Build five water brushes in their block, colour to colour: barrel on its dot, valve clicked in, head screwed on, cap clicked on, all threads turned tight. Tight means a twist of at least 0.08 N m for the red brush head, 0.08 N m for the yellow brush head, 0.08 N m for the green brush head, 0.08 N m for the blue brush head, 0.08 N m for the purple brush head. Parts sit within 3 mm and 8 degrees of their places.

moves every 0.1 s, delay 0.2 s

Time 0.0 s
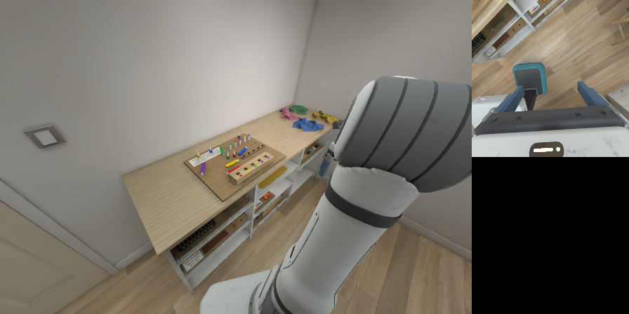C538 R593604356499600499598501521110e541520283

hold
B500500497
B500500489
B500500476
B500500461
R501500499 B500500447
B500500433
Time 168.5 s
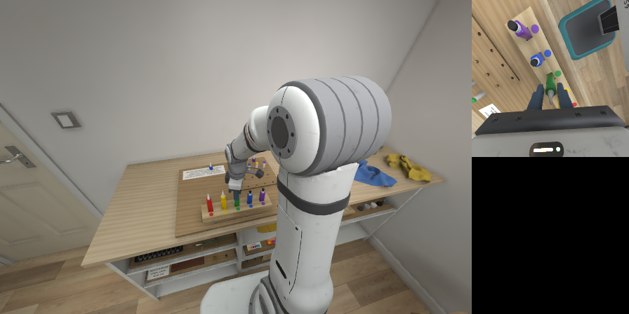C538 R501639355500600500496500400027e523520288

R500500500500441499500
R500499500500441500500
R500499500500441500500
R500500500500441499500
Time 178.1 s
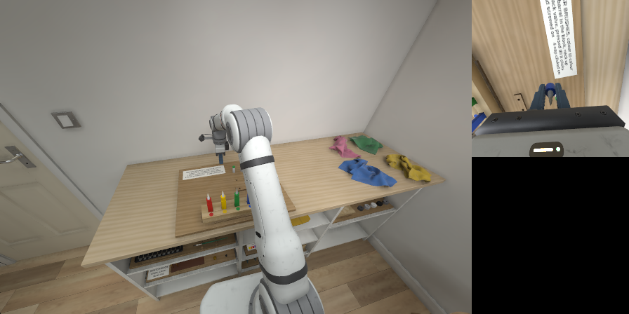C538 R481639412500600501480499598020e507545332

R535482454499466499500
R534485452499467499500
R532488451500467499500
R530492449500468500500
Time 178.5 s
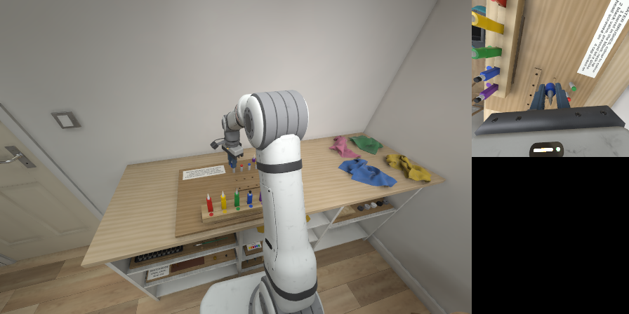C538 R495631396500600500440500580020e517531315

R527496449499469500500
R524500452499471499500
R519505460499476499500
R515509468500481499500
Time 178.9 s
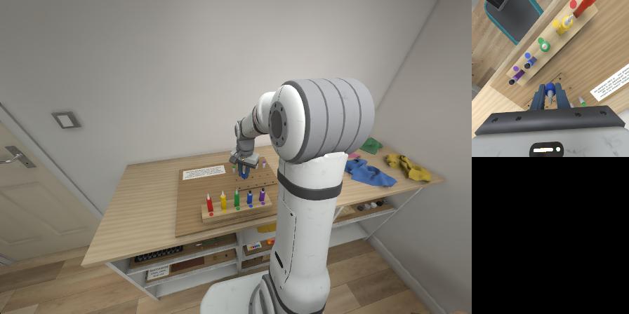C538 R509627371499600500407499538020e524522294

R509511480500488500500
R504510490500494500500
R501507497
R501503499
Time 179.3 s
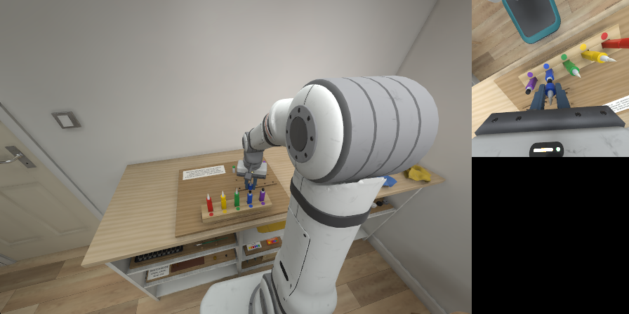C538 R515630360500600501401500515020e527519283

hold
R500500500
hold
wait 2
R499503500
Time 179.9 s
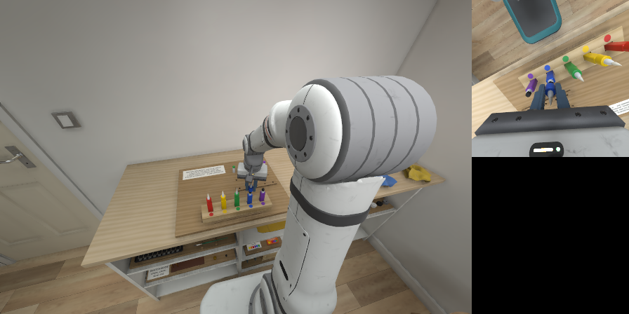C538 R515632359500600500401500514020e527519283

R499506500
R499509500
R500509500
R500508500
R500507500
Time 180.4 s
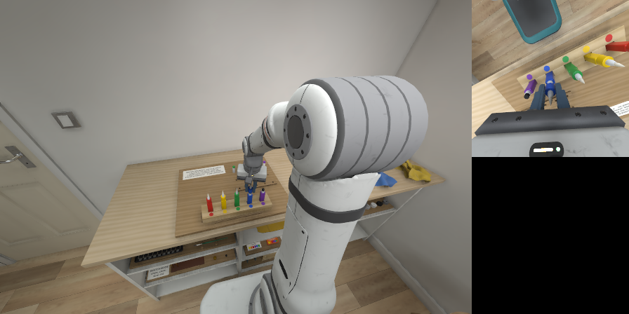C538 R515635359500600500401500514020e527519285

R500505500
R500502500499502500500
R500502500500512500500
R500502500500525500500
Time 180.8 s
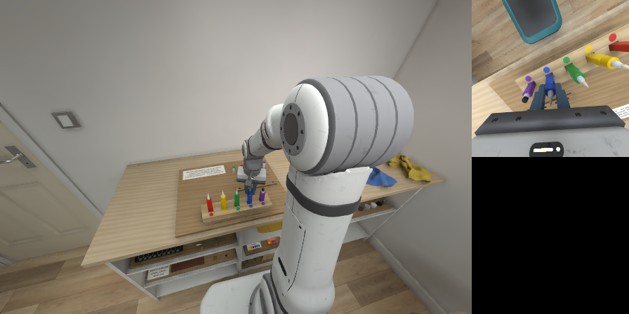C538 R515638359500600500401500514020e526520287

R500502500500540500500
R500502501500552500500
R499502501500558501500
R500502501500559501500
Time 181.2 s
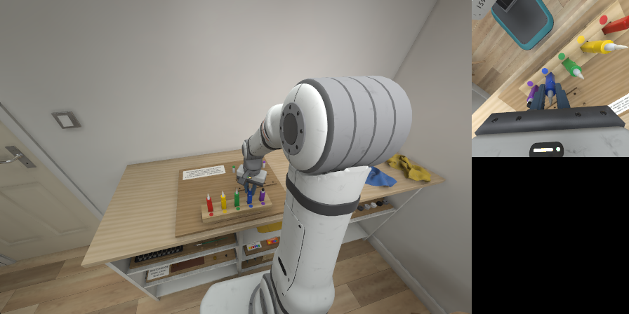C538 R515638359500600500408500539020e526520288

R500502501500559500500
R500502501500559500500
R500502501500559501500
R500502501500559501500
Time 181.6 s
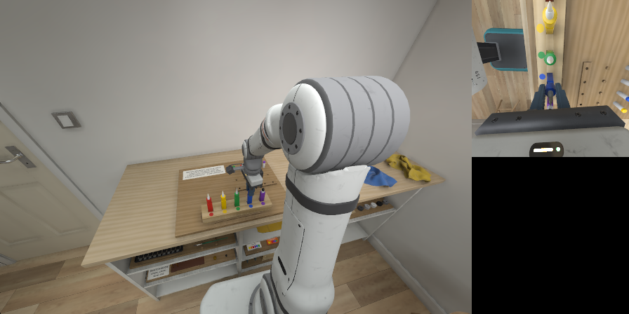C538 R515638359500600500468500595020e526520288

R500502500500559501500
R500502500501559500500
R500502500501559501500
R500502501500559501500
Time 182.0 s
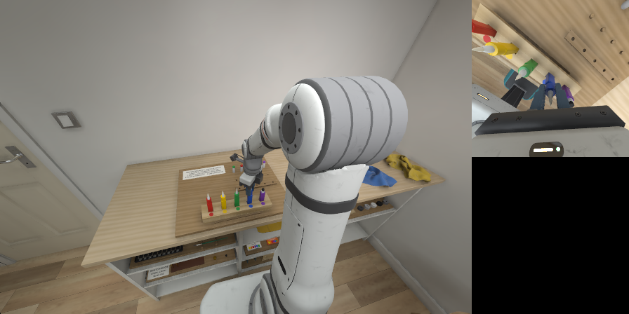C538 R515638359500600500561500579020e526520288

R500502501500559501500
R500502500500559501500
R500502500501559501500
R500502500501559501500
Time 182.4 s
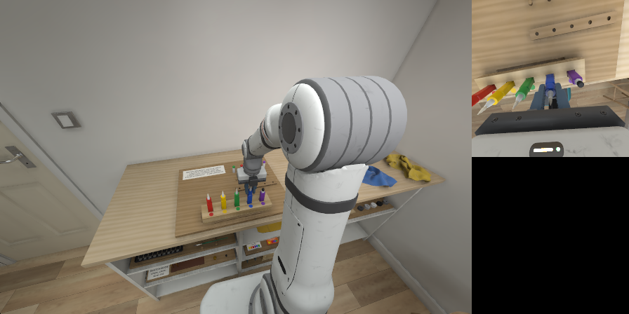C538 R515638359500600499600500503020e526520288

R499502500500559501500
R499502500500559501500
R499502500501559501500
R499502500501559501500
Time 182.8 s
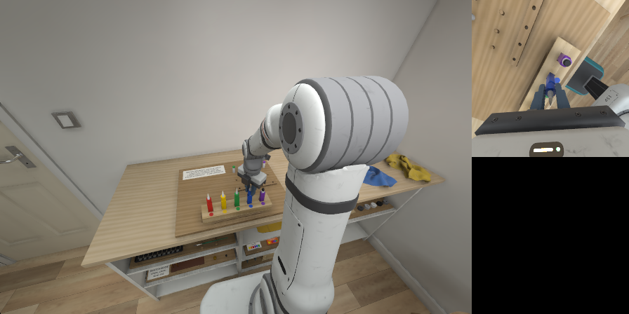C538 R515638359500600500574500433020e526520288

R499502500501559501500
R499502501501559501500
R499502501501559501500
R499502501501557501500
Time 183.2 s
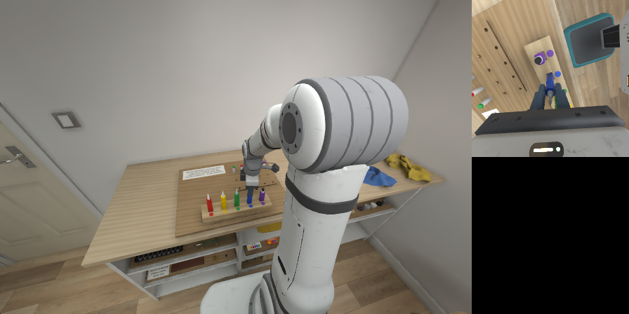C538 R515638359500600500485500401020e526520288

R499502501501547501500
R500502501500534500500
R500502501500519500500
hold
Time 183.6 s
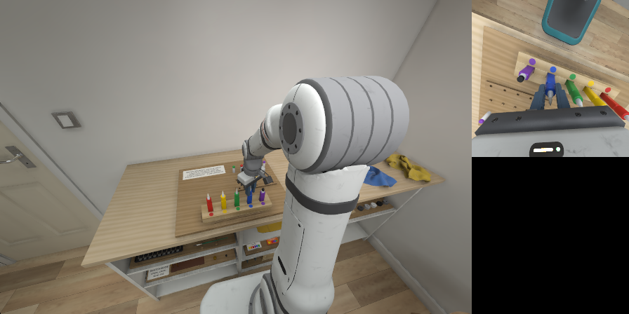C538 R515638359500600500423500436020e526520288

hold
R500500500500500500500
hold
hold
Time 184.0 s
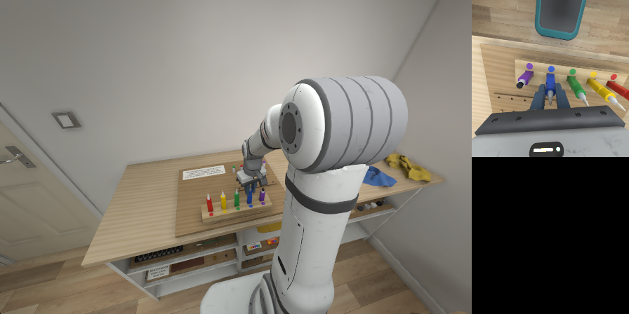C538 R515638359500600499410500456020e526520288

hold
R500501501501488500510
R500502501501474500507
R500502501500459500500
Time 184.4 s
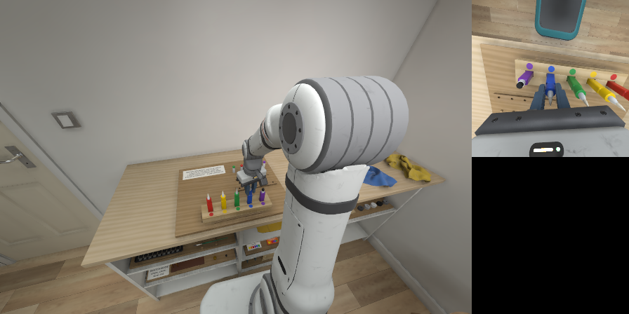C538 R515638359500600500411500454020e526520288

R500501500500448500500
R500499500500443500500
R500499499500442499500
R500500500500442499500
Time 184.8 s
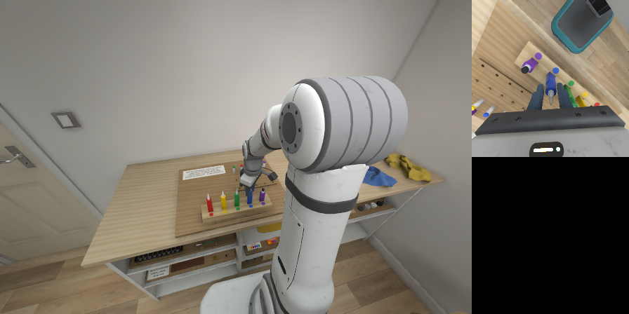C538 R515638359500600500458500409027e526520288

R500500500500441500500
R500500500500441500500
R500500500500442499500
R500500500500442499500
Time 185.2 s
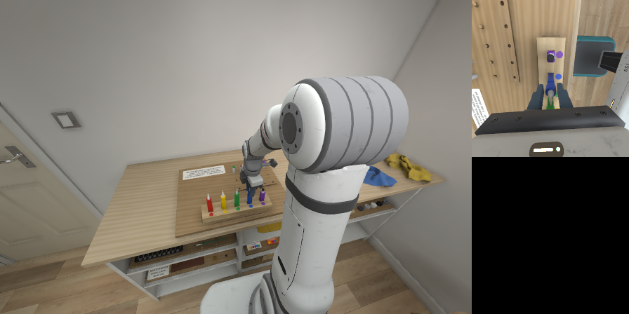C538 R515638359500600500543500410027e526520288

R500500500500442499500
R500500500500442500500
R500500500499441500500
R500500500500441499500
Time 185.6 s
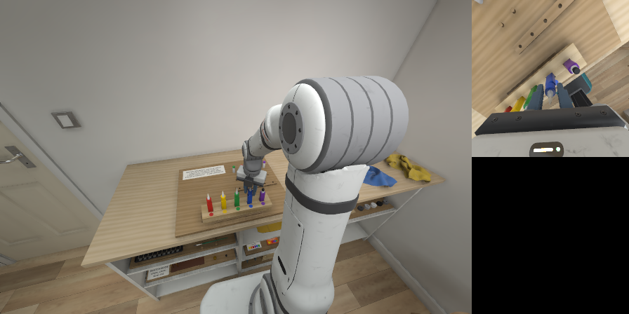C538 R515638359500600500597500475027e526520288

R500500500500442499500
R500500500500442499500
R500500500500442499500
R500500500500442500500
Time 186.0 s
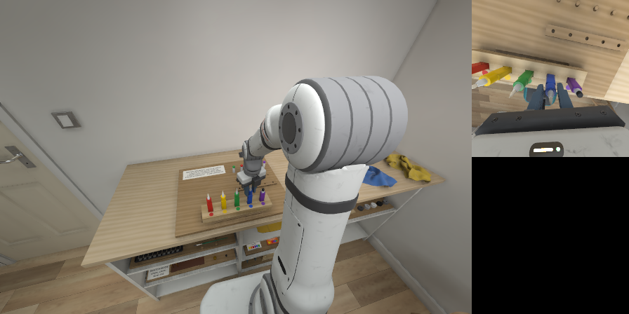C538 R515638359500600500581500558027e526520288

R500499500500441500500
R500500500500441499500
R500500500500442499500
R500500500500442499500
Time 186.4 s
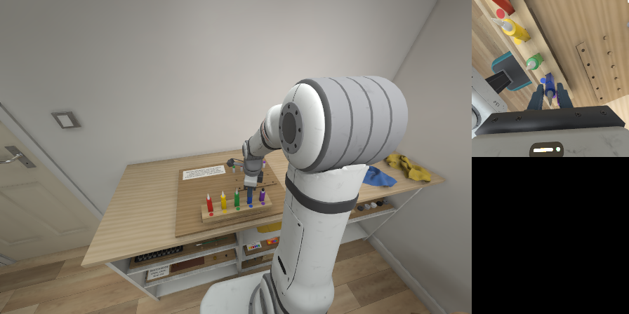C538 R515638359500600500507500600027e526520288

R500500500500442500500
R500500500500442500500
R500500500500444499500
R500499500500453499500
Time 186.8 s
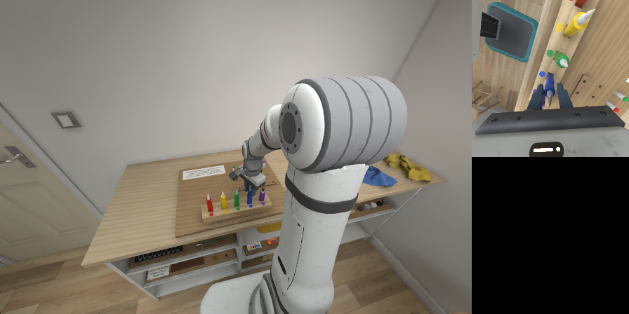C538 R515639359500600500428500569027e526520288

R500499500500468500473
R501500500500494500500
R500500499500520500500
R500500500500540501500
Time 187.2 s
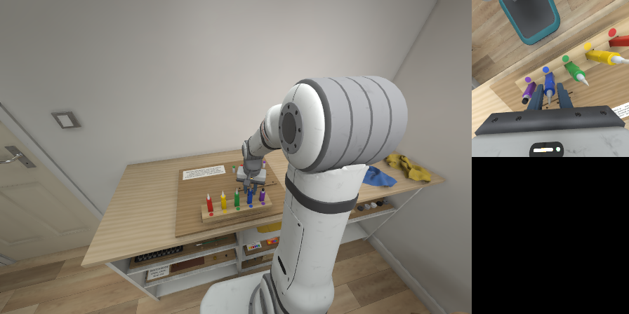C538 R515638359500600500402500518026e526520288

R500500500500552501500
R499500500500558501500
R499500500500559500500
R499500500500558501500
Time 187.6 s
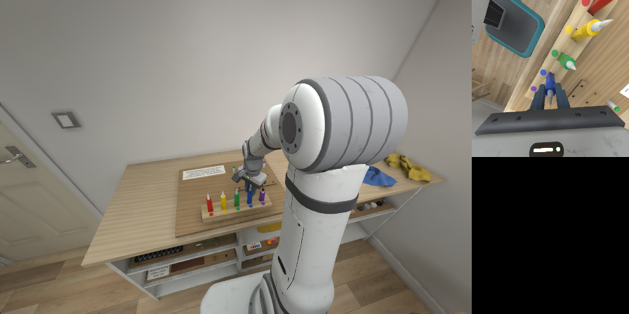C538 R515638359500600500431500572020e526520288

R499500500501558501500
R499500500501558501500
R499500501500558501500
R500500501500559501500
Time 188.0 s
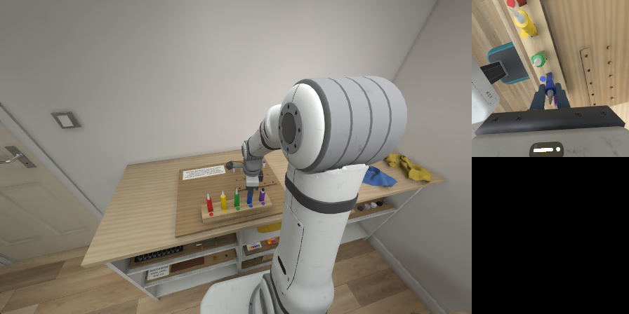C538 R515639359501600500512500599020e526520288

R500500501501559501500
R500500500501558501500
R500500501501558501500
R500500501501559501500
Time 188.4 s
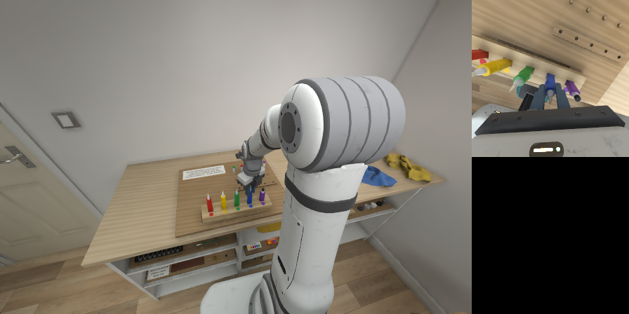C538 R515639359500600499584500554020e526520289

R499500501501559500500
R499500500501558500500
R500500500501558501500
R500500501501558501500
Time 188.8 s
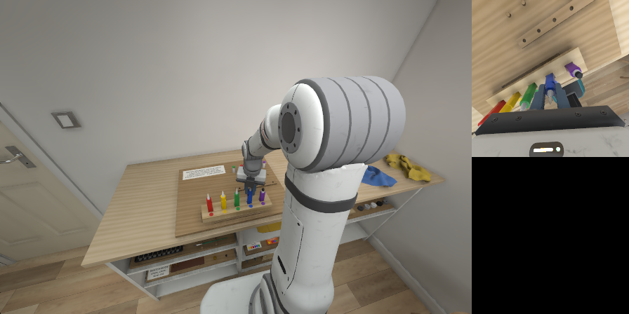C538 R515639359501600500595499470020e526520289

R500500501500558501500
R500500501500559501500
R500500500501559501500
R499500500501558500500
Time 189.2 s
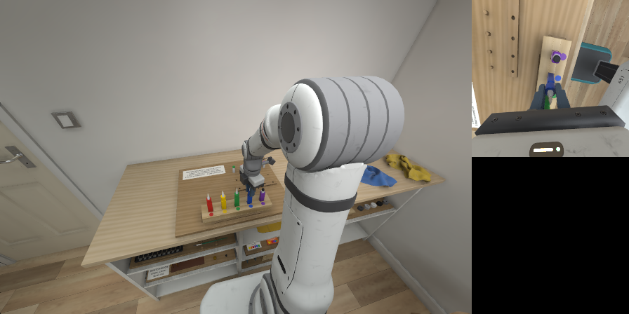C538 R515639359500600499538499408020e526520289

R499500501501558500500
R500500501501559501500
R500500500501557501500
R500500500501546500500
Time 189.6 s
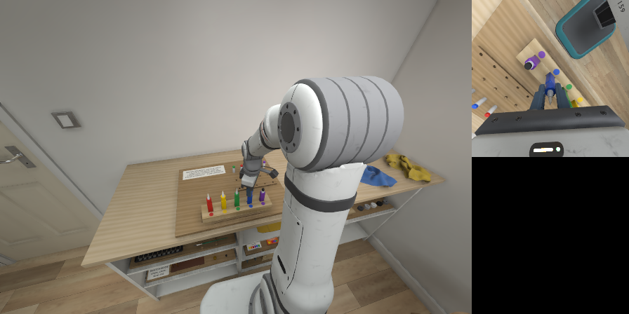C538 R515639359500600499454499411020e526520289

R500500501501531500510
R500500501501506500507
R500500500501481500500
R500500499500459500500
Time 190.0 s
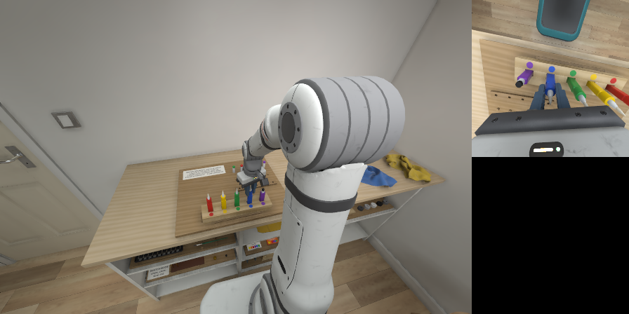C538 R515639359500600499413500451020e526520289

R500500500500446500500
R500500501500442500500
R500500500500441499500
R500500499500441499500
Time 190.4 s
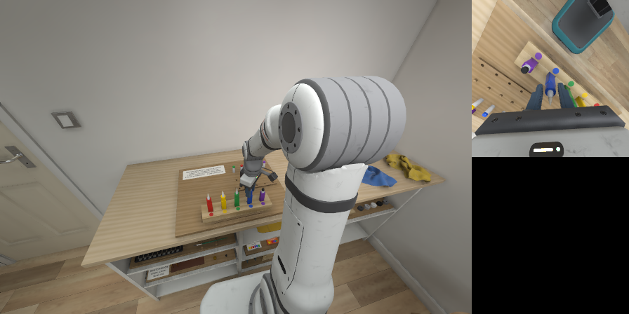C538 R515639359500600500449500414030e526520288

R500500500500441499500
R500500500500441500500
R500500500499440500500
R500499500500440499500
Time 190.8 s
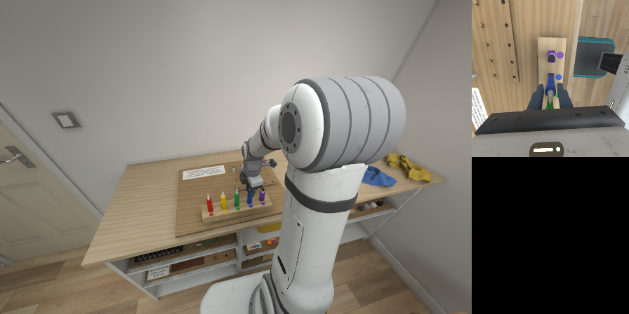C538 R515639359500600500545500411027e526520288

R500499500500441499500
R500500499500441499500
R500500500500441500500
R500500500500441500500
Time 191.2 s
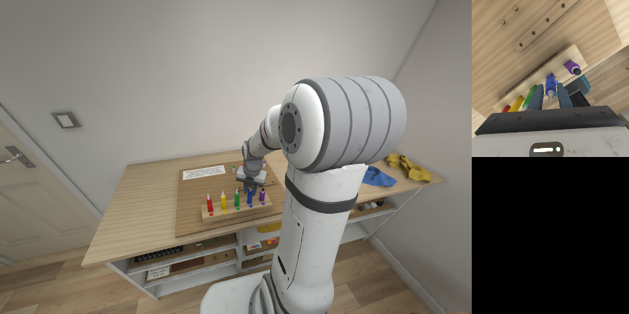C538 R515639359500600500598500479027e526520288

R500500500500441499500
R500500500500441499500
R500500500500440499500
R500500500500440499500
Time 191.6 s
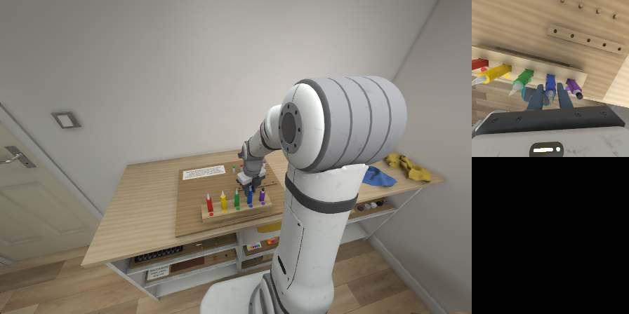C538 R515639359500600500578500562027e526520288

R500499500500441499500
R500499500500441499500
R500500500500443500500
R500500500499453500500
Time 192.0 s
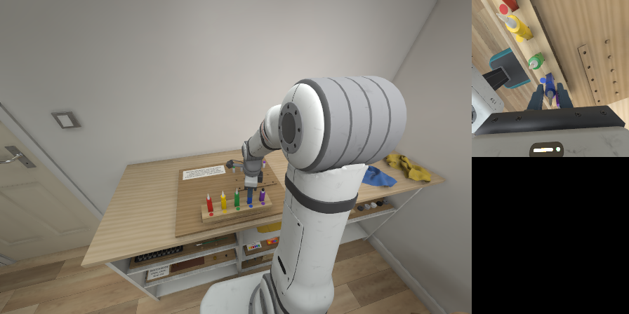C538 R515639359500600500500500600027e526520288

R501500500500466499500
R500500500500482500500
R500500500500494500500
hold
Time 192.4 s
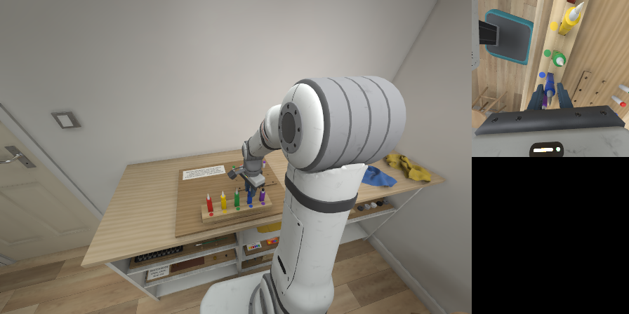C538 R515639359500600500442500581027e526520288

R500500500
R500500499500502500473
R500500500500513500500
R500500500500526500500
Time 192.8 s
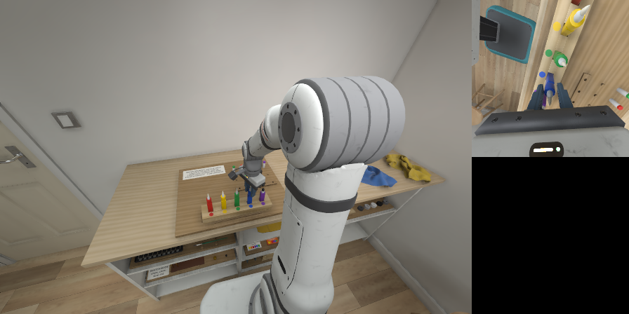C538 R515639359500600500440500580027e526520289

R500500500500541501500
R500500500500553501500
R500500500500558500500
R499500500500559500500
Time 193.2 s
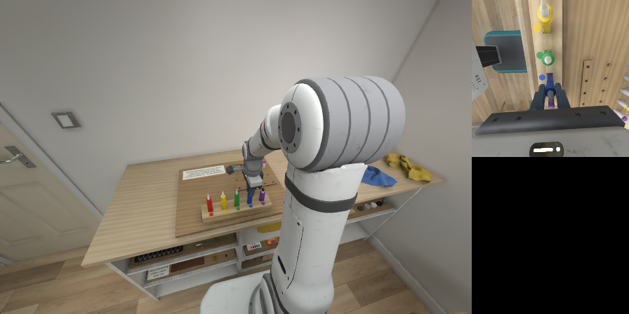C538 R515639359500600500473500596020e526520289

R499500500501559501500
R500500500501559501500
R500500500500560501500
R500500501500560501500
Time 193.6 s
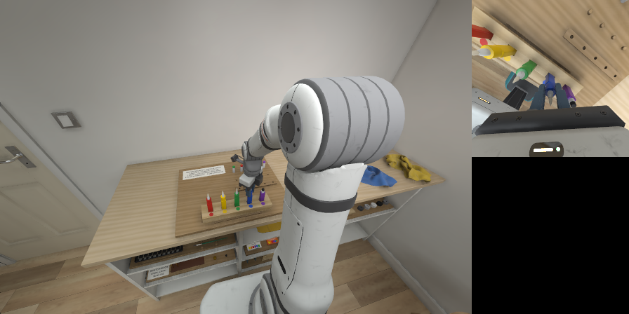C538 R515639359501600500566500575020e526520289

R499500501501559501500
R499500500501559501500
R500500500501559501500
R500500501500559501500
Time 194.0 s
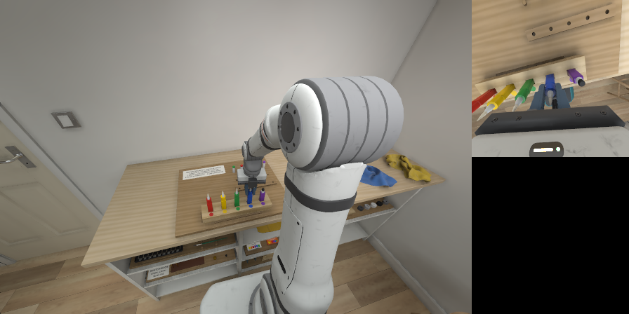C538 R515639359500600500600500496020e526520289

R500500501500560501500
R499500501501560501500
R499500500501559500500
R500500500501559500500
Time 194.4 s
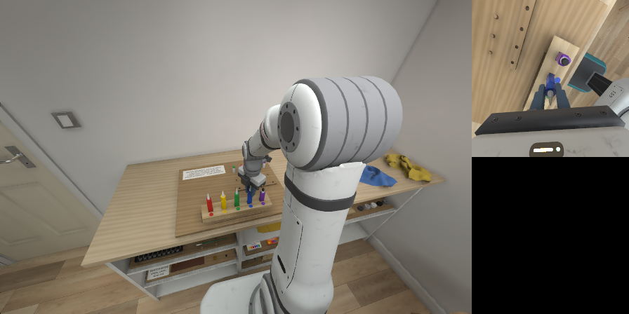C538 R515639359500600499568499427020e526520289

R500500501501559501500
R500500501501559501500
R500500501501560501500
R499500501501558500500
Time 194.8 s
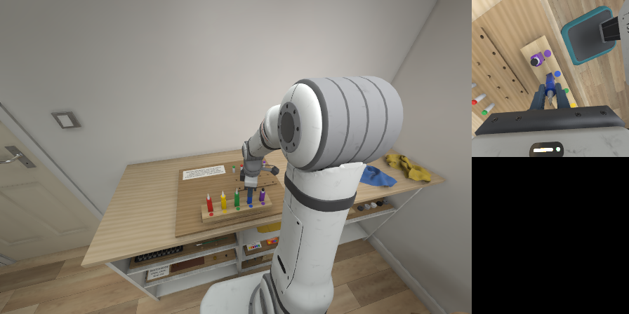C538 R515639359500600499475499403020e526520289

R499500500501547500500
R500500501501531500510
R500500501501506501507
R500500501501481501500
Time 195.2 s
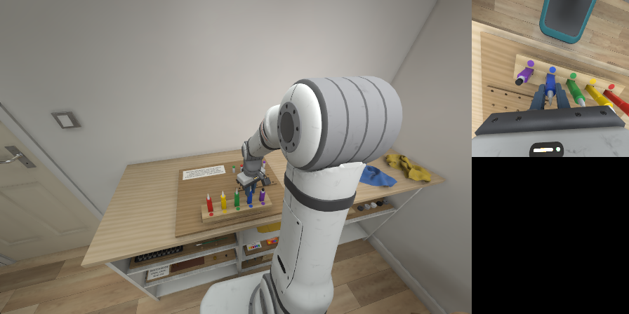C538 R515639359501600499415500447020e526520289

R500500500501460500500
R500499499500447499500
R500499500500442499500
R500500500500441500500
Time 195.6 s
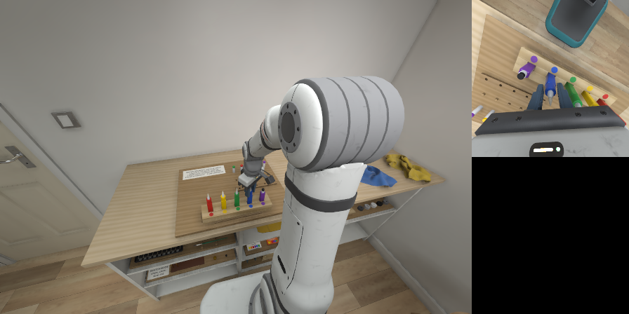C538 R515639359500600500440500420027e526520289

R500500500500440500500
R500500500500440499500
R500500500500441499500
R500500500499441499500
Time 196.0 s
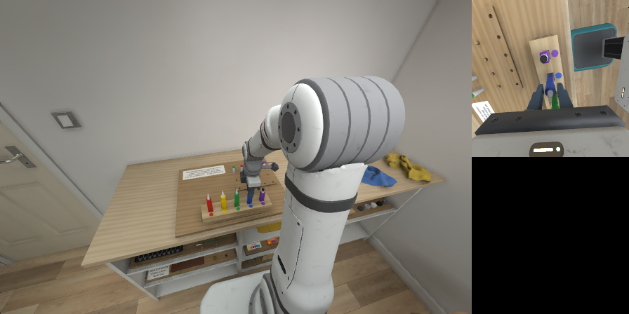C538 R515639359500600500513500401027e526520289

R500500500499441500500
R500500500500441500500
R500500500500441500500
R500499499500440499500
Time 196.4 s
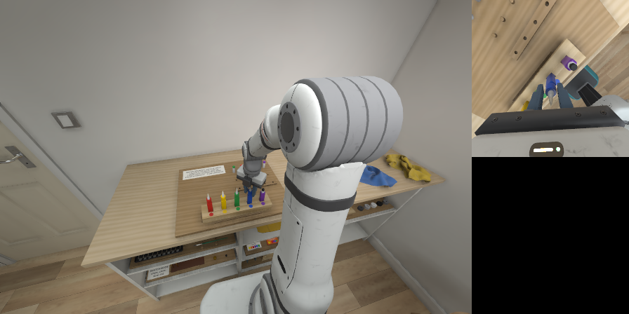C538 R515639359500600500590500457027e526520289

R500500500500440499500
R500500500500441499500
R500500500500441500500
R500500500500441500500
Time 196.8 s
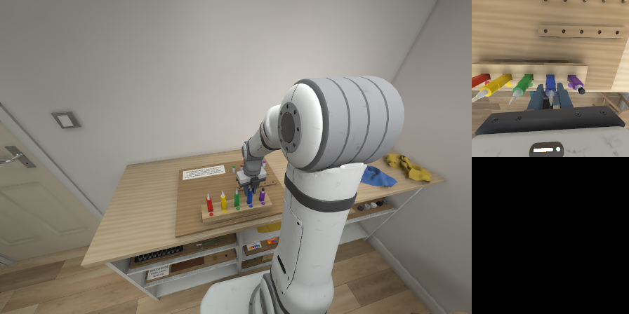C538 R515639359500600500594500534027e526520289

R500500500500441499500
R500500500500443499500
R500499500500453500500
R501499500500468500473
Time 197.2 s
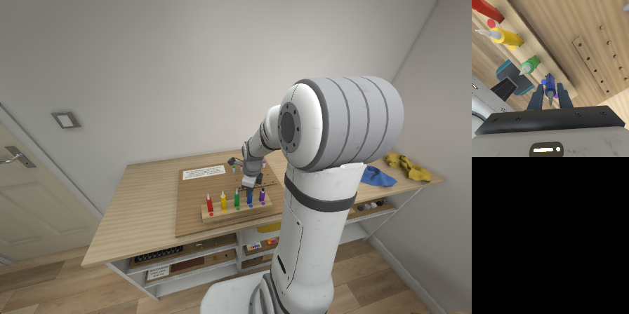C538 R515639359500600500523500597027e526520289

R500500500500493500500
R500500500500517500500
R500500500500536500500
R500500500500547500500
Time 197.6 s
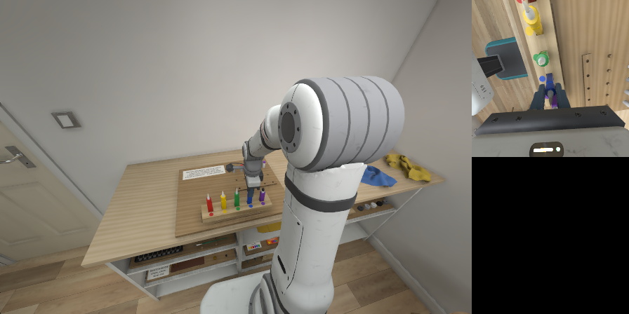C538 R515639359500600500492500600021e526520289

R500500500500552500500
R500500500500553501500
R500500500501553501500
R500500500501553500500
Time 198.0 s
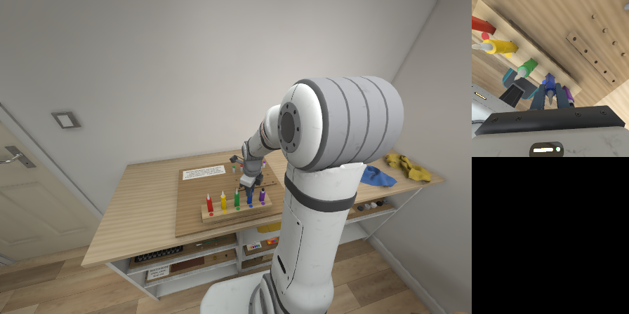C538 R515639359500600500559500581020e526520289

R499500500500553501500
R499500501500553501500
R500500501500553501500
R500500500501552501500
